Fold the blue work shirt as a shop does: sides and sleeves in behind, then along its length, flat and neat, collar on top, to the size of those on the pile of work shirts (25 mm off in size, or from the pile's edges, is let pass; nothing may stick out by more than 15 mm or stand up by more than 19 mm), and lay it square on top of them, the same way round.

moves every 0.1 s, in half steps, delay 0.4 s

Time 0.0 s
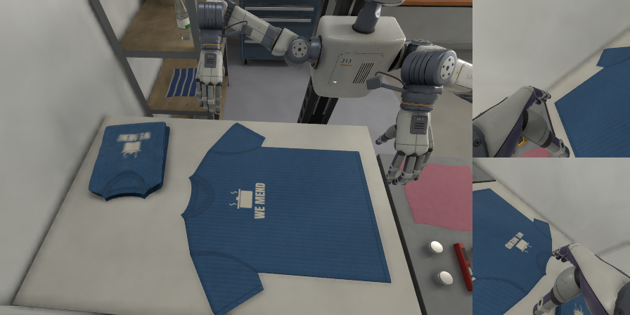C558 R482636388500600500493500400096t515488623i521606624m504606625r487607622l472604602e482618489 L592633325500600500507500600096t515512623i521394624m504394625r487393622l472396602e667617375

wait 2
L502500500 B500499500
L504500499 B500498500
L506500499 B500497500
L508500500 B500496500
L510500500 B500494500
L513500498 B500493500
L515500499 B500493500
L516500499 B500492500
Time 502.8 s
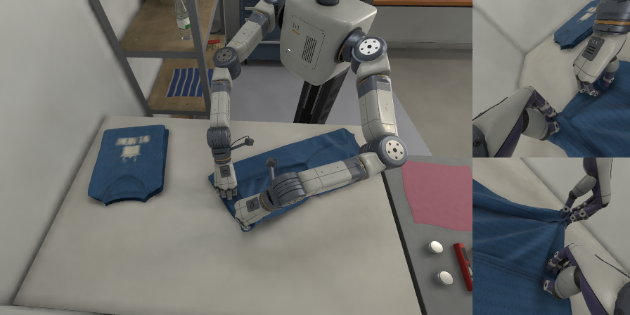C558 R490710341500600500518499402016t516532624i521562625m504564625r487557622l472559609e487647445 L504691309500600500598500517003t516469625i522452625m504451626r487453622l472451609e604651341

hold
L500496498
L502492498t499493498
L502490498i499503499
L501490496
L500490500t500494499
Rm500499500 L500492500
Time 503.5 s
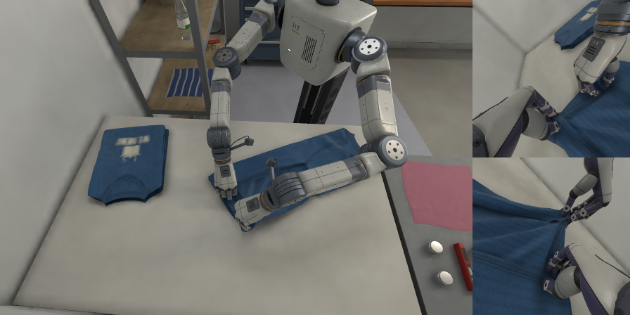C558 R490710341500600499518499402016t516532624i521562625m504564625r487557622l472559609e487647445 L504691309500600500598500517003t516469625i522452625m504451626r487453622l472451609e604651341

L500492500
L498492498
Rt499498501 L500490498
L500490500
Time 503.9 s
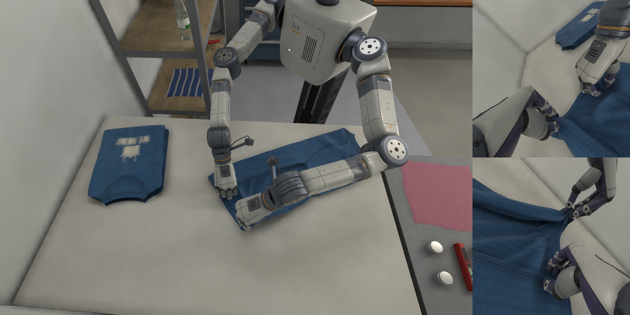C558 R490710341500600500518500402015t516532624i521562625m504564625r487557622l472559609e487647445 L505689309500600500598500518001t515468625i521452625m504452626r487453622l472451609e604650341

L500492500
Ri500499500r500499500l500499500 L498492498
Rm500499500
hold
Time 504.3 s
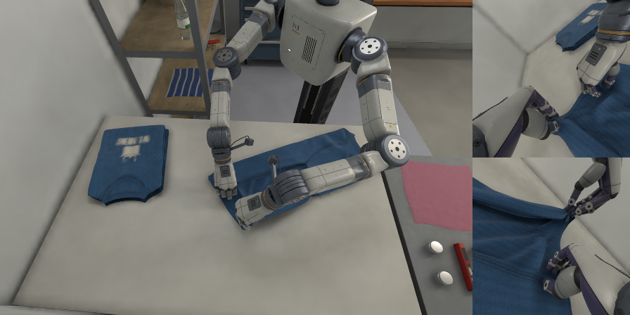C558 R490710341500600500518500402015t516532624i521562625m504563625r487557622l472559609e487647445 L505687309500600500598500517001t515468625i521452625m504452626r487453622l472451609e604650341

Rt500498500 L500502500
hold
hold
hold
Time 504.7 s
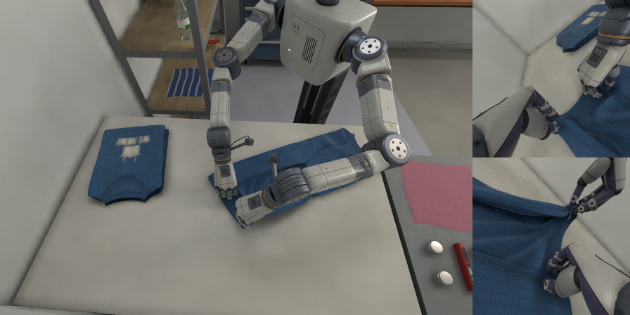C558 R490710341500600500518500402014t516533624i521561625m504563625r487557622l472559609e487647445 L505685308500600500598500518001t515468625i521452625m504452626r487453622l472451609e604649341

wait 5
R498496502500502500500m500501500r500501500l500501500 Lt500491498i500504499
R498486502500506500500t499492502i500507501m500507501r500509501l499508501 Lt501479493i499510495m500505497
R498478502500506500500t499485501i500515500m500514500r500519501l499514501 Lt503467485i498518491m501508495
R497474504500506500500t500483500i500518500m500516500r500521500l500517500 Lt505459478i496523488m501511493
R499474504500506500500l500512500
R499476504500506500500r500507499l501511499
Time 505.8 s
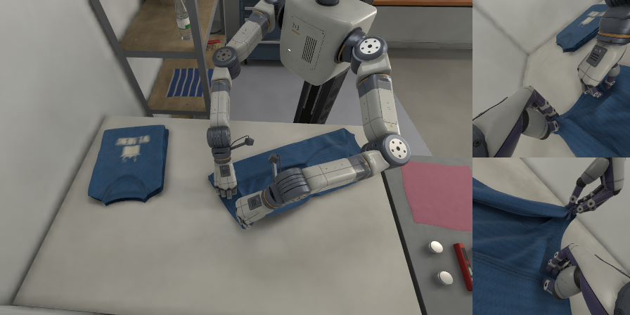C558 R490709341500600500517500401015t516532624i521561625m504563625r487557622l472559610e487647445 L505685308500600500598500518000t515467625i521451625m504452626r487453622l472451609e604649341

R497478505500510500500
R494480507500514500500 Lm500511494
R493482513500518500500e480494516 L497502505t505461479
R492480519500522500500e475494521 L494504511500498500500
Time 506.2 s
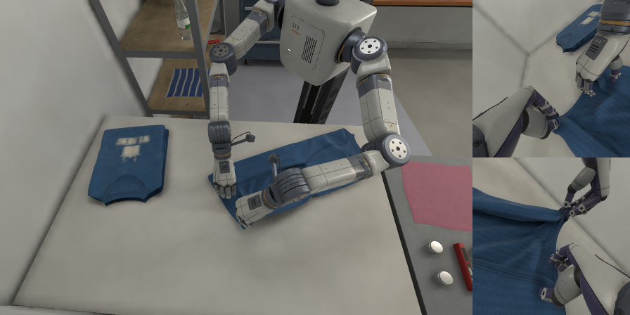C558 R490703342500600500512500401051t515514624i521580626m504580625r487580622l472579610e483643447 L505685309500600500598500517000t516464624i522451625m505452625r487453622l472451609e604649341

R487480526500526500500 L491504513
R483482533500528500500 L489504512500498500500
R479482541500528500500 L489506514
R479482545500528498500 L488510518500498500500
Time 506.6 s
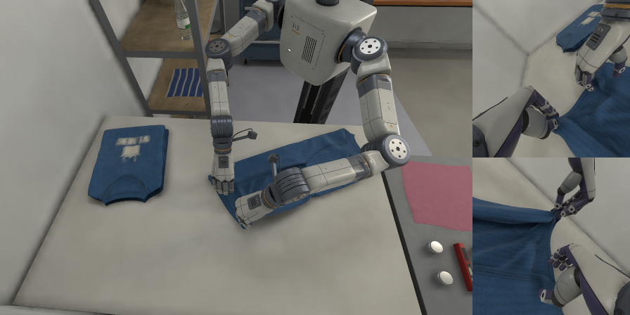C558 R488700344500600500500500400052t515513624i521580626m504580625r487581622l472583609e480641449 L505685309500600500598500518000t516464624i522451625m506452625r487453622l472451609e604649341

R476484546502530498500 L488512520500496500500
R476488548502530500500 L486512520e494500501
R476488546500530500500 L484514519498496500500
R479488543500530500500e480486527 L483516521
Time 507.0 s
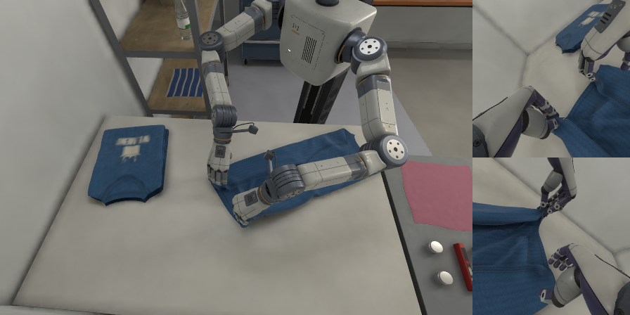C558 R485695352500600499480499402052t515513624i521580626m504580625r487581622l472583609e473638456 L503686312500600500598500519000t516464624i522451625m506452625r488453622l472451609e603650341

R482492537502530500500e485484522 L483520523500496500500
R483492533502532500500 L483522521
R485494532502532498500 L484526519500496500500
R486494530500530498500 L486528520500494500500
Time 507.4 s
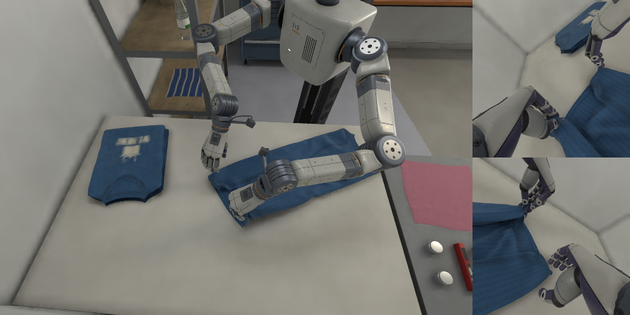C558 R479692363500600499456499410052t515513624i521580626m504580625r487581622l472583609e465634465 L499690317500600500598500522000t516464624i522451625m506452625r488453622l472451609e602651341

R486496528500530500500 L486530520
R487496524502528500500 L487528516500496500500
R489496522502526500500 L489526512500496500500
R490496520500526500500 L492526511
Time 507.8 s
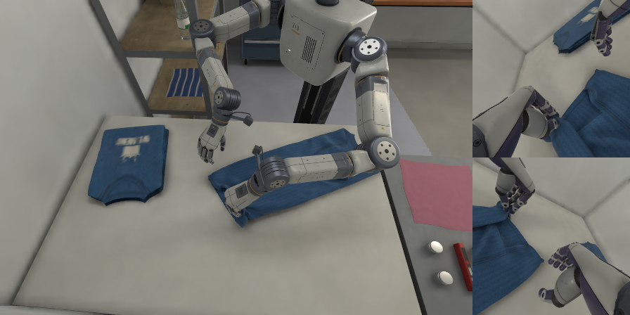C558 R476691370501600499436500423052t515513624i521580626m504580625r487581622l472583609e463632468 L496695322500600500597500525000t516464624i522451625m506452625r488453622l472451609e600654342

R490498520500524500500e500494498 L494522509
R492498519500522500500 L494520507
R492498517500522500500 L497518505
R493500515502520500500 L497518504
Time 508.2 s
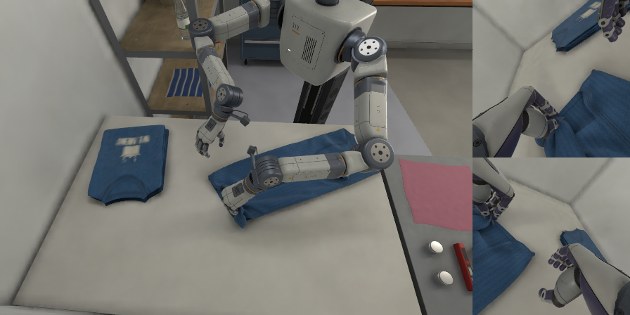C558 R473690375500600500423500436052t515513624i521580626m504580625r487581622l472583609e463632469 L493700324500600500596500527000t516464624i522451625m506452625r488453622l472451609e598656343

R493500513502520500500 L497516504
R493500513500518500500 L497514504
R496500509500510500500
hold
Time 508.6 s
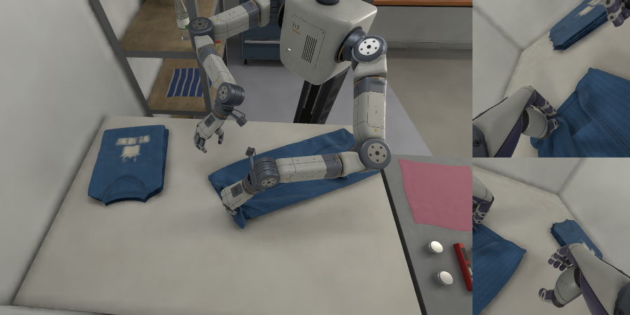C558 R471689379500600499413500451052t515513624i521580626m504580625r487581622l472583609e463632469 L492704326500600500596500527000t516464624i522451625m506452625r488453622l472451609e597658344

hold
hold
L501500496
L500500492
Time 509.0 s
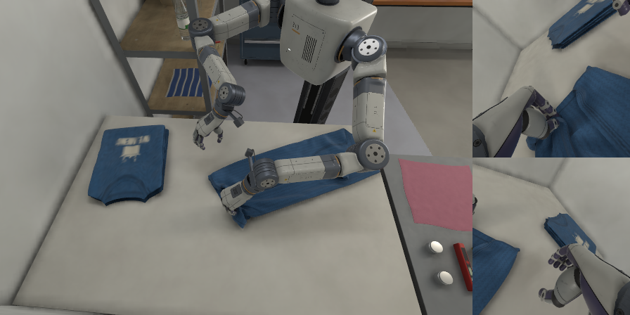C558 R470689381500600500409500460052t515513624i521580626m504580625r487581622l472583609e463632469 L492707326500600500596500527000t516464624i522451625m506452625r488453622l472451609e597659345

L500498488
L498498487
L499498485500498500500
L499498485
L500498488
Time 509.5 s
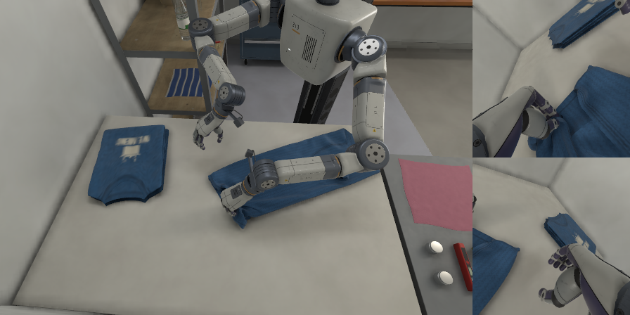C558 R470689381500600500409500459052t515513624i521580626m504580625r487581622l472583609e463632469 L492707325500600500596500527000t516464624i522451625m506452625r488453622l472451609e597659345

L500498492
hold
hold
hold
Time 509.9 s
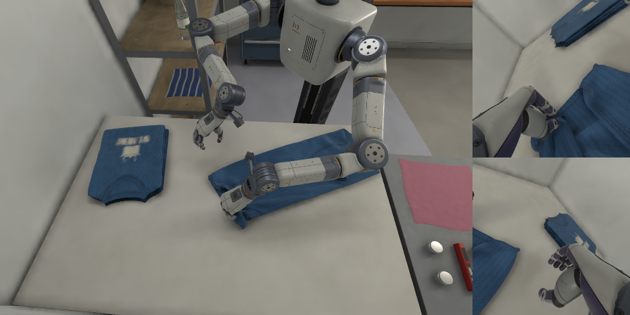C558 R470689381500600500409500459052t515513624i521580626m504580625r487581622l472583609e463632469 L492706322500600500596500528000t516464624i522451625m506452625r488453622l472451609e596658345

Lt504465482i497519490m499509494r500497501l499497501
Lt501485493i499501498m498494499r499488501l498490502
Lt500511500i500479501m498474502r499478501l498478501
Lt499521501i499476501m499473501r500477500l501472499
Lt500526501i499479499m500480499r501486499l502480498
Lt500514501i499488499m500491499r501490499l502491499
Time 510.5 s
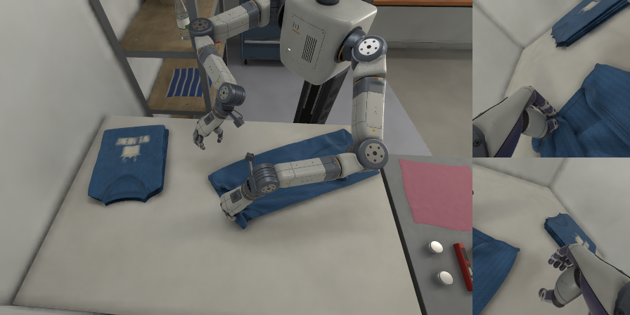C558 R470689381500600500409500459052t515513624i521580626m504580625r487581622l472583609e463632469 L492706321500600500596500528000t516464624i522451625m506452625r488453622l472451610e596658345

Lt500504500m500497500r500493499l501497499
Lt500499500i500498500m500499500
Lr500498500
hold
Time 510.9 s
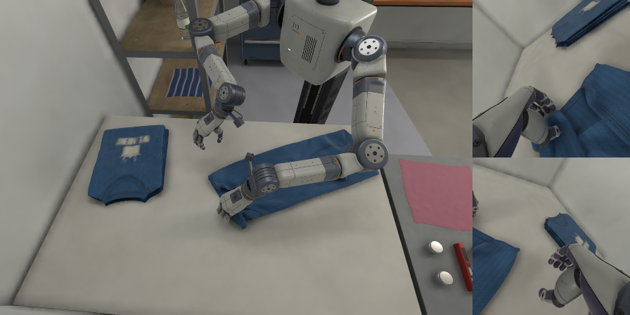C558 R470689381500600500409500459052t515513624i521580626m504580625r487581622l472583609e463632469 L492706321500600500596500528039t515481624i521427626m504425626r487428622l472422610e596658345

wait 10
R501498494500502500500 L500490500t500503500i500497500m500498500r500498500l500498500
R502496488 L500480498
R505496485500502500500 L501474496t500502500m500498500
R506494483500504500500 L503470495
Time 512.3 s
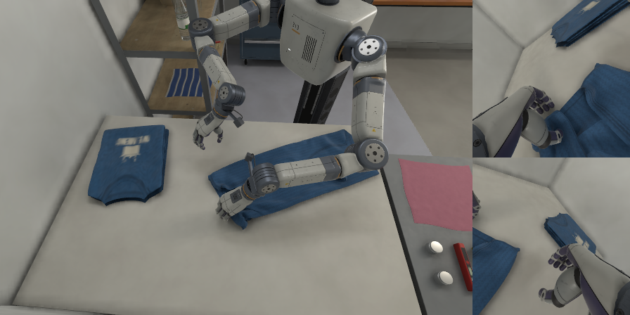C558 R470689381500600500409500459052t515513624i521580626m504580625r487581622l472583609e463632469 L492706321500600500596500528047t515484624i521422625m504422625r487421622l472419609e596658345

R506494479500504500500 L504464491500498500500
R505494475500504500500 L505462487
R508494471500506500500 L508462483
R508494469500506500500e523494466 L511462476500498500500
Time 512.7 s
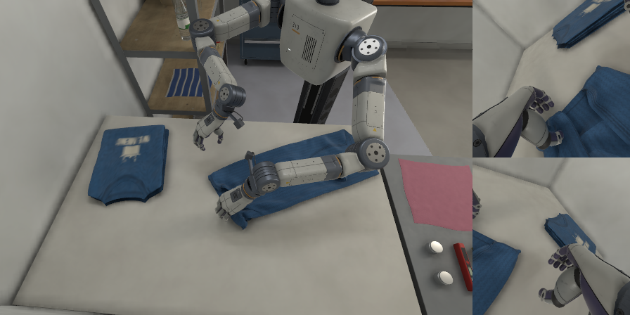C558 R471689379500600500408500461052t515513624i521580626m504580625r487581622l472583609e464632467 L492703321500600500596500528051t515487624i521420625m504420625r487420622l472418609e596657344

R508494471500506500500e523492468 L515466468
R508496473e520494473 L517470467
R507498477500504502500 L515476468e506486493
R504498480500504502500 L514484470e505486495
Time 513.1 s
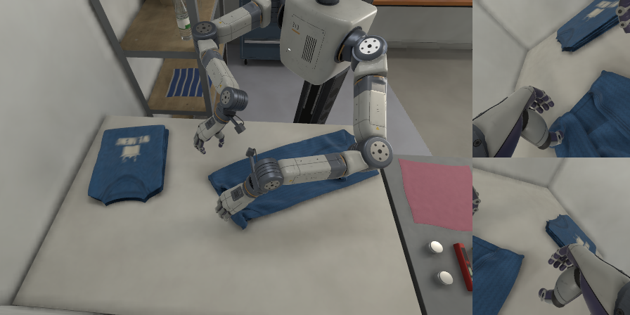C558 R473687373501600500406500465052t515513624i521580626m504580625r487581622l472583609e469631460 L493693318500600500596500529052t515487624i521420625m504420625r487420622l472418609e597653343

R504496482 L511486474500498500500e503486496
R502498488500502500500 L510492480
R502498492 L506494489
hold
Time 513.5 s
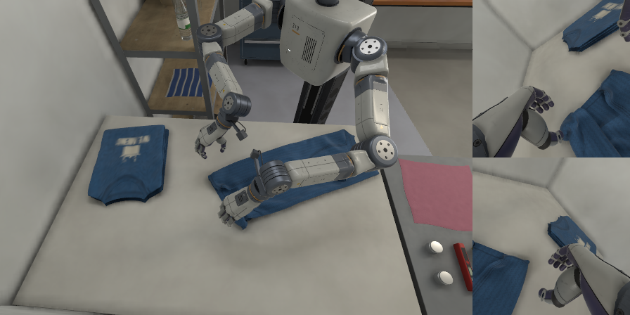C558 R474686367500600500405500468052t515513624i521580626m504580625r487581622l472583609e473630455 L497688311500600500595500530052t515487624i521420625m504420625r487420622l472418609e598650341

hold
hold
L496508499500496500500t500494500i500505500m500505500r500505500l500506500
L494516499500490500500
